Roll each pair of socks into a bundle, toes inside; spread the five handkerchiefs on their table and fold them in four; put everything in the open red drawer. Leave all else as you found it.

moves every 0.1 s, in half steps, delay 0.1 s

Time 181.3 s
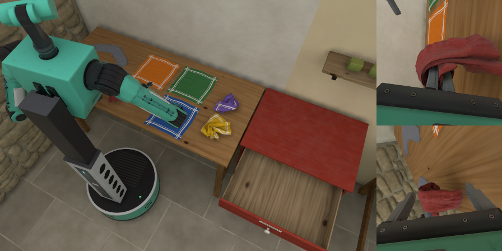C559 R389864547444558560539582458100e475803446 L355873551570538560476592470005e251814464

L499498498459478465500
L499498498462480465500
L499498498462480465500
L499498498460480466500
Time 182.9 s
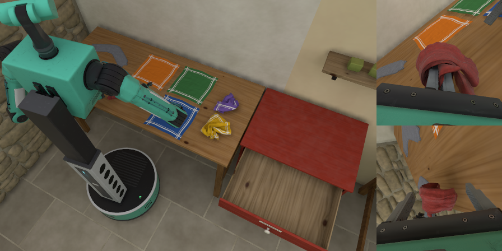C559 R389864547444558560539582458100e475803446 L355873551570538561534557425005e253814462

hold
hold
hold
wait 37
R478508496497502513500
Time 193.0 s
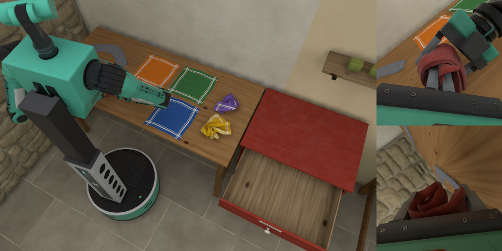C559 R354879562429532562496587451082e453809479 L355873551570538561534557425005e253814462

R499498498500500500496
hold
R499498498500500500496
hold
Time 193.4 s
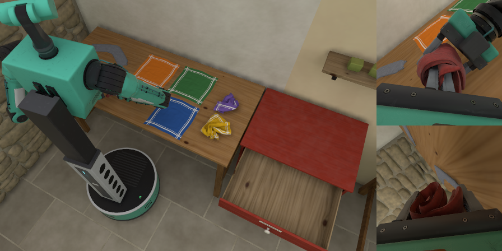C559 R354879562429532562496587451070e453809479 L355873551570538561534557425005e253814462

R501498497500500500496
hold
R499500498500500500496
hold
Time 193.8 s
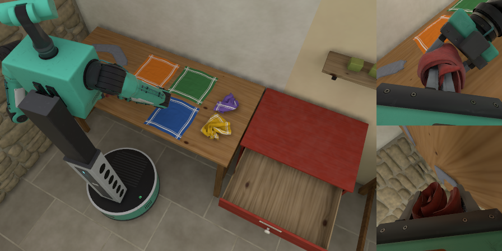C559 R354879562429532562496587450066e453809479 L355873551570538561534557425005e253814462

R499498498500500500496
hold
hold
R501498497502500499496
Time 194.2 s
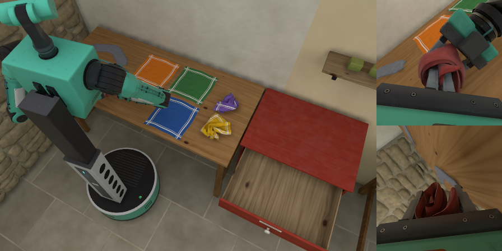C559 R354879562429532562496587450058e453809479 L355873551570538561534557425005e253814462

hold
R501500497500500500496
hold
R499500498500500500496
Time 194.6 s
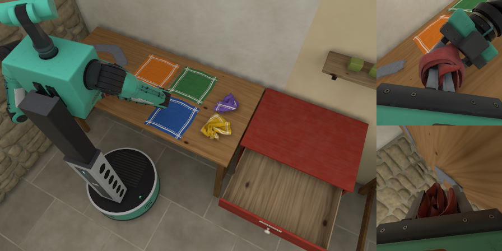C559 R354879562429532562496587450051e453809479 L355873551570538561534557425005e253814462

hold
R500498496500500500496
R500498496
R500500496500500500497
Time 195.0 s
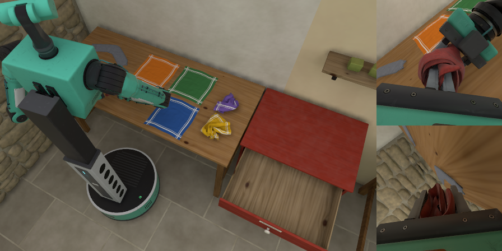C559 R354879562429532562496587450044e453809479 L355873551570538561534557425005e253814462

hold
hold
R499500498502500499496
hold
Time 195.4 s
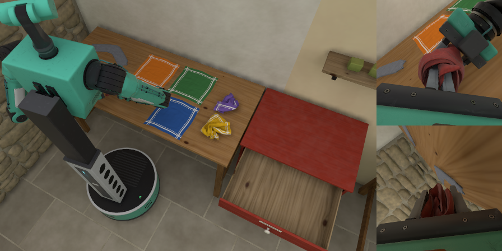C559 R354879562429532562496587450038e453809479 L355874551570538561534557425005e253814462

R500500496500500500496 L500496500
hold
R500500496500500500496
hold
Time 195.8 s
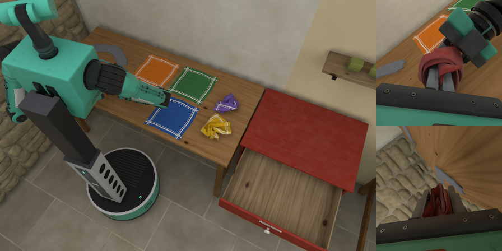C559 R354879562429533562496587450032e453809479 L355874551570538561534557425005e252814462

R497500495502500499496
hold
R499502494500500500497
hold
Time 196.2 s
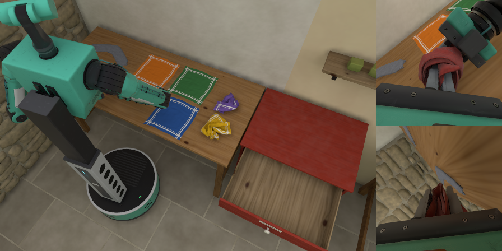C559 R354879562429532562496587450027e453809479 L355874551570538560534557425005e252814462

hold
R498500496502500499496
hold
R499500494500500500496
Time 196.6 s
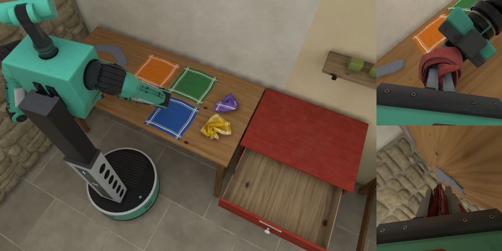C559 R354879563429532562496587451024e453809479 L355874551570538560534557425005e252814463

hold
R499502494500500500496
hold
R497502495502500499496
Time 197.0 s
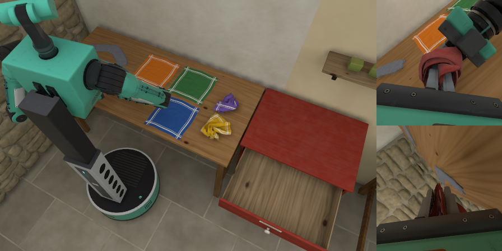C559 R354879563429532562496587450020e453809479 L355874551570539560533557425005e252814463

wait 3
R499502494500500500496
hold
R499502494500498500506
hold
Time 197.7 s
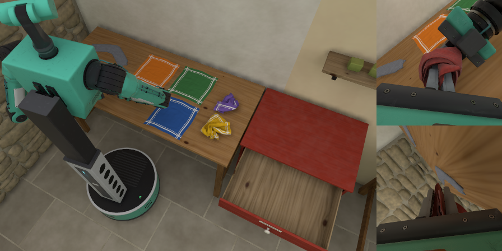C559 R354879563429532562496587450018e453809479 L355874551570539560533557425005e252814463

R497502495502500499500
R496502493502500499506
hold
R498502492500500500500
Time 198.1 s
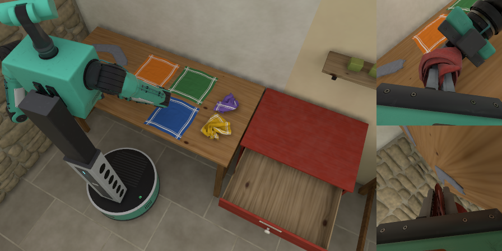C559 R354879563428532562496587451017e453809480 L355874551570539560533557425005e252814463

hold
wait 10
L501498502501498497510
L500502500501498497507
L500502500
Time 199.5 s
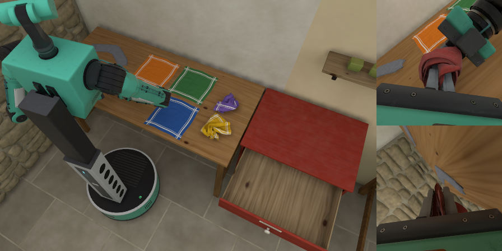C559 R354879563428532562496587450016e453809480 L355874551570538561534557425011e252814462

R500500496500500500506 L500502500
hold
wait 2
R497498495 L497498499
L496496497
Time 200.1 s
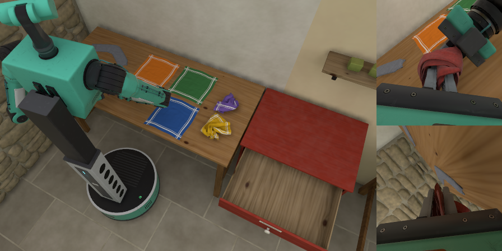C559 R354879563428532562496587450016e453809480 L355875551570538561534557425010e253814462

L495496496
L493496495
L492494493
R501500497502500499506 L489492492
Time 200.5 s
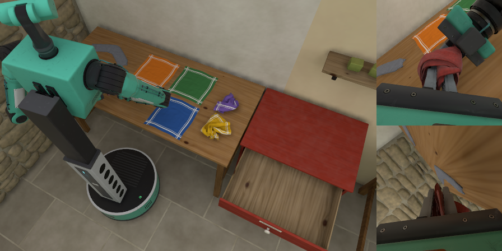C559 R354879562428532562496587450015e453809480 L354874550570538561534557425010e252814461

L487490488
R504500498 L486490487
R504500498500500500506 L486490487
L490492489
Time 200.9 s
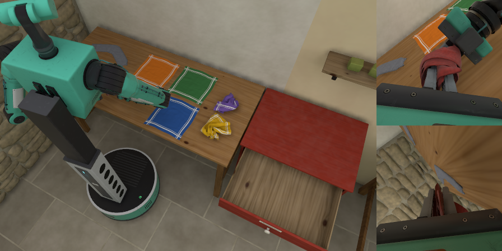C559 R353879562428532562496587451014e452809479 L352873548570538561534557425010e250812459

R506502499500500500506
R507502501
hold
hold
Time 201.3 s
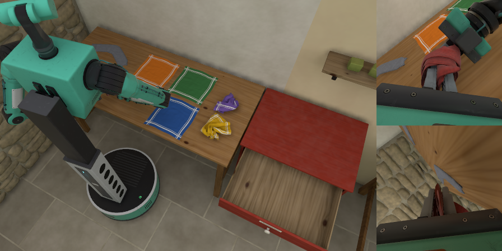C559 R353879562428532562496587450013e452809479 L351873547570538561534557425010e250812458

hold
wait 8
L504500503
L511504508
L511504508
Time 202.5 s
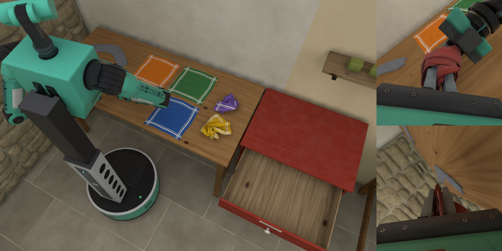C559 R354879562428532562496587450013e452809479 L351873548570538561535557425011e250812459

L511504508
L509504504
L505502502
R498496496
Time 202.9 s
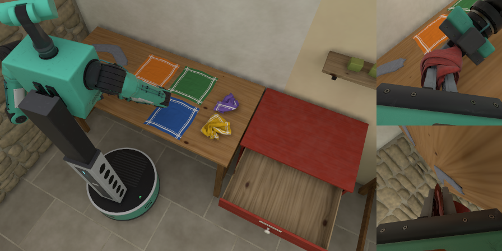C559 R354880562428532562496587450013e453809480 L353874550570538561535557425011e252814460

hold
L502498499500500500497
hold
hold
hold
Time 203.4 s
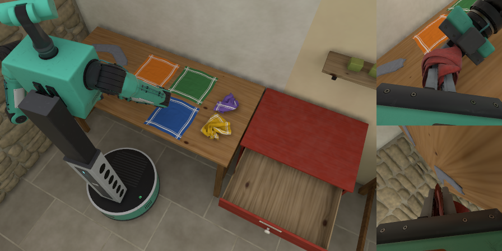C559 R354879562428532562496587450013e453809480 L353874550570538561534557425007e252814461

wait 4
L501500502505502506500
L500500500516508514500
L502498499523512519500
L502498499524512521500
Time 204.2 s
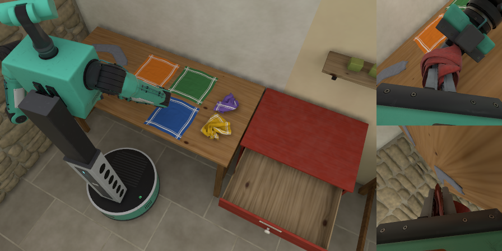C559 R354879562428532562496587450013e453809480 L353874550570538561527564428007e252814461

L502498499524512521500
L500500500524512521500
L500500500524512521500
L500500500524512521500
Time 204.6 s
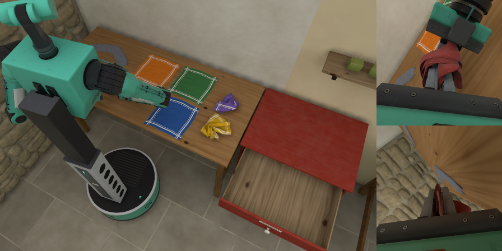C559 R354879562428532562496587450013e453809480 L353874550570538561510579440007e252814461

L502498499524514521500
L502498499526514520500
L500500500526512520500
L502500499524512521500
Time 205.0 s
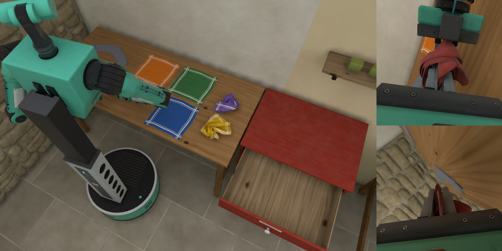C559 R354879562428532562496587450013e453809480 L353874550570538561491589455007e252814461

L502498499520510517500
hold
hold
hold
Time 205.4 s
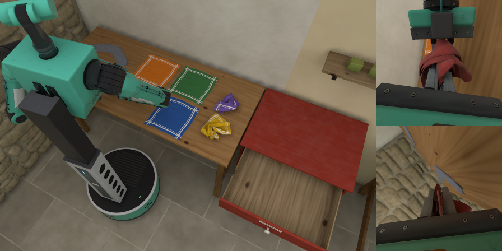C559 R354879562428532562496587451013e453809480 L353874550570538561480592466007e252814461

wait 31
L498498496508504507500
L497496495516508514500
L496496493520510517500
L495496494520510517500
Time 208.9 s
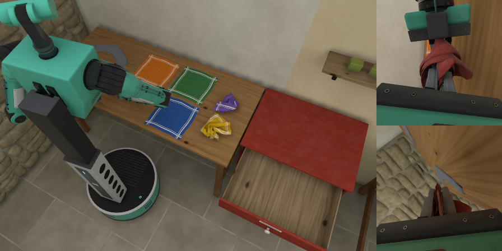C559 R354879562428532562496587451013e453809480 L353874549570538561473593474007e252813461

L495494494520508517500
L494494492520508517500
L494496492519510515500
L494496492519510515500
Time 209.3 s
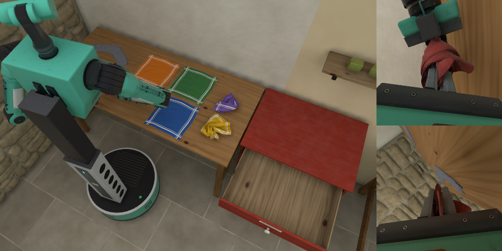C559 R354879562428532562496587450013e453809480 L352873548569538561461591488006e251813459

L494494492520510517500
L494494492520510517500
L494496492517510516500
L494494492516508514500
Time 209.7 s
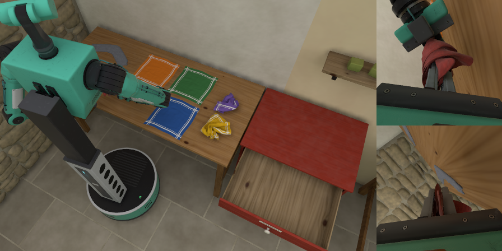C559 R354879562428532562496587450013e453809480 L350872547570538561448585506007e250812458

L495496496512506510500
hold
hold
hold
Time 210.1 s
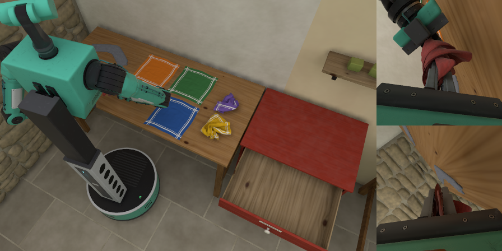C559 R354879562428532562496587450013e453809480 L350872547570538561444581514007e249811458

L498496496499500498506
hold
R499498498500500500506
R499498498
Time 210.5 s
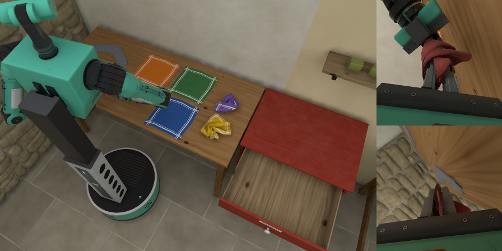C559 R354879562428532562496587450013e453809480 L350872547570538561444582513012e249811458

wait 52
L498498496
L496496493
L495496491
L494496492
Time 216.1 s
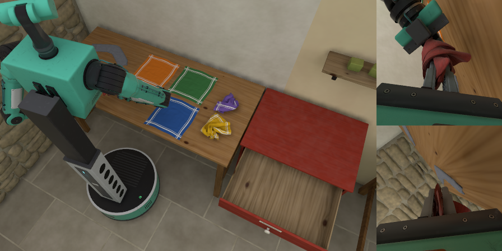C559 R354879562428532562496587450013e453809480 L349872546570538561444582513012e249811457

L492494493
L491494491
L494494492500500500497
L497496495500500500509
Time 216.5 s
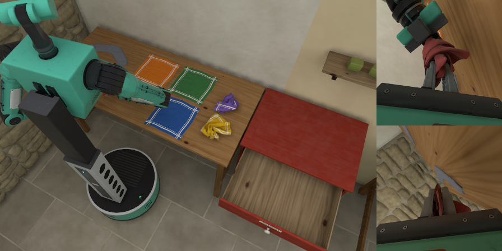C559 R354879562428532562496587450013e453809480 L348871545570538560444582513013e248810455

hold
hold
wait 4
L497496495
L494494492
